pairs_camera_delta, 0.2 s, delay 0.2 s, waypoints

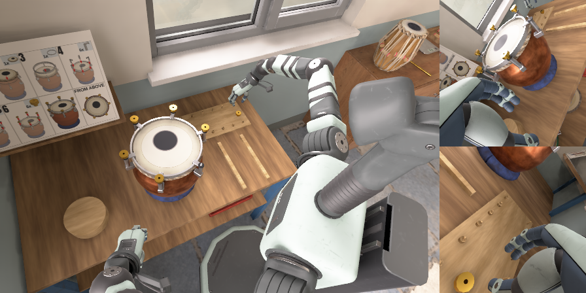R 86 -211 1237, -14 55 83, -90 28 -33, 38, tips 13 14 104, 20 65 105, 5 65 105, -8 34 55. L -192 252 635, -10 54 84, 9 84 -53, 43, tips 13 -12 105, 20 -67 105, 5 -67 105, -8 -34 55. Base. Camera 1012, 13 -54 -83

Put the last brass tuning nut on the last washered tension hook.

R: position x=+14 y=+14 z=+49 rotation rx=+0.5 ry=-1.1 rz=-1.9 grip=+1 thumb thumb_x=+0 thumb_y=+1 thumb_z=+0 index index_x=+0 index_y=-1 index_z=+0 middle middle_x=+0 middle_y=+0 middle_z=+0 ring ring_x=+0 ring_y=+0 ring_z=+0 | L: position x=+0 y=+0 z=+0 rotation rx=+0.1 ry=+0.0 rz=+0.5 grip=-1 thumb thumb_x=+0 thumb_y=+0 thumb_z=+0 index index_x=+0 index_y=+0 index_z=+0 middle middle_x=+0 middle_y=-1 middle_z=+0 ring ring_x=+0 ring_y=+0 ring_z=+0 | base forward=+0 left=+0 turn_left=+0.0
